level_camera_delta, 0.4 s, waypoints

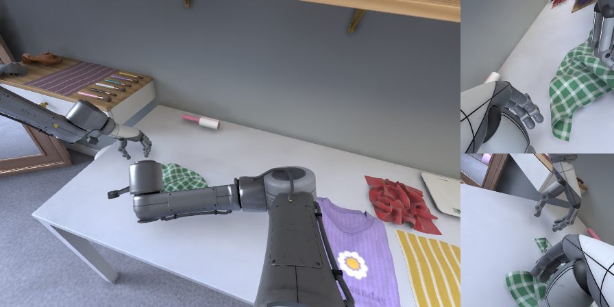R -228 609 423, 0 100 0, -35 0 94, 48, tips 13 19 134, 25 83 136, 7 83 136, -11 83 131. L -329 605 599, 0 100 0, -90 0 -43, 48, tips 13 -19 134, 25 -83 136, 7 -83 136, -12 -84 131. Base. Camera 673, 5 69 72, 100 -8 0

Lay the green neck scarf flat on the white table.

R496506505500500500487t501506500i500493500m500493500r500495500 L508505500500491500494t500499500i500503500m500503500r500502500 B500500500
